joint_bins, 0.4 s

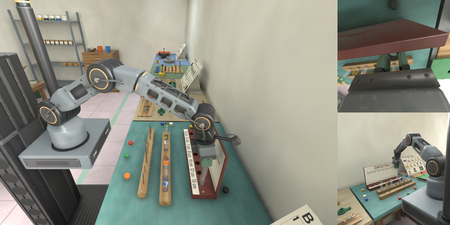R joints 18 50 63 3 57 -18, 652 -178 946, 17 0 -98, -1 -100 0, 21. Torso joints 493. Base. Camera 496 -596 1388, 3 87 -50, 100 -2 2

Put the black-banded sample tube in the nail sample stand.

128 129 128 128 128 128 99 128 128 128 128
